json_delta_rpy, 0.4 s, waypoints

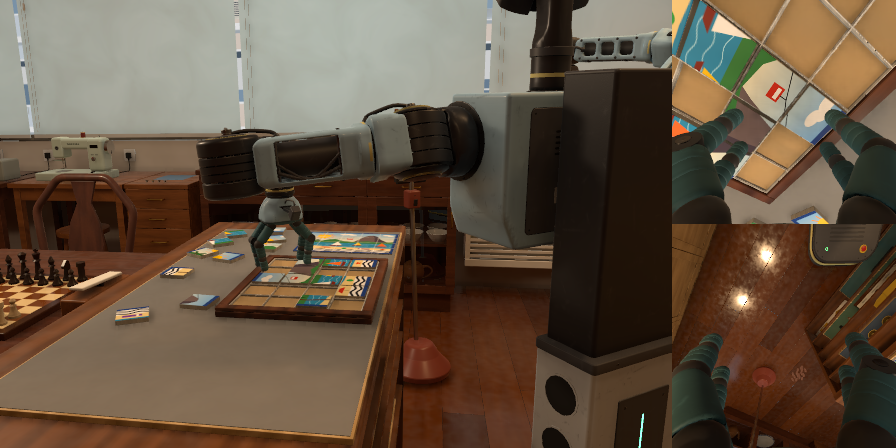R 412 -411 266, 0 0 -100, 0 100 0, 112, tips 19 -66 131, 19 66 131, -19 66 131, -19 -66 131. L 431 326 63, 0 -1 -100, 0 100 -1, 76, tips 19 46 131, 19 -46 131, -19 -45 131, -19 46 131. Base. Camera -648 709 397, 88 -41 -22, -43 -90 -2

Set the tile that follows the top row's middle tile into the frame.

{"right": {"position": {"x": 0.2, "y": -0.1, "z": -0.1}, "rotation": {"roll": -0.1, "pitch": -0.1, "yaw": 0.0}}, "left": {"position": {"x": -25.4, "y": 139.8, "z": -3.9}, "rotation": {"roll": 0.5, "pitch": 0.5, "yaw": 36.9}, "thumb": {"thumb_x": 0.0, "thumb_y": -0.5, "thumb_z": -0.1}, "index": {"index_x": 0.0, "index_y": -0.4, "index_z": 0.0}, "middle": {"middle_x": 0.0, "middle_y": -0.4, "middle_z": 0.0}, "ring": {"ring_x": 0.0, "ring_y": -0.1, "ring_z": -0.2}}}
